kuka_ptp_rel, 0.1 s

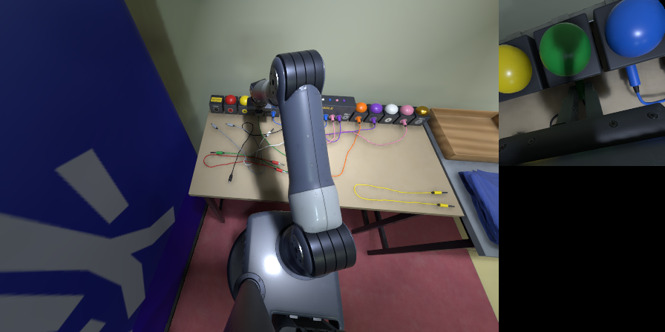R joints -17 62 66 -11 32 26, 672 170 38, 37 1 -93, 0 -100 -1, 12. Torso joints 498. Base. Head 5 62. Camera 5 160 728, 47 4 -88, 9 -100 0

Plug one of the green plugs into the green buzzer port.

PTP_REL {A1 -0.05, A2 -0.10, A3 0.20, A4 -0.32, A5 -0.07, A6 0.28}
GRIP(27.2)
